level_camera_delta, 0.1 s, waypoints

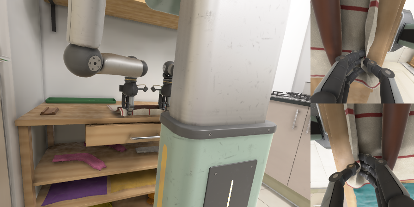R 73 195 850, -1 100 0, -41 -1 91, 0, tips 0 -14 146, 23 -4 145, 0 3 147, -23 -5 144. L -118 196 762, 0 100 0, 41 0 -91, 0, tips 0 10 144, 23 1 145, 0 -7 147, -23 5 144. Base. Camera 1014, 2 19 98, 100 -8 0

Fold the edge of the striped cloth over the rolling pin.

R503494495500499500500t500515494i500498499m500490496r500499500 L502493494500499500500t500488494i500504498m500509497r500500500 B499500500
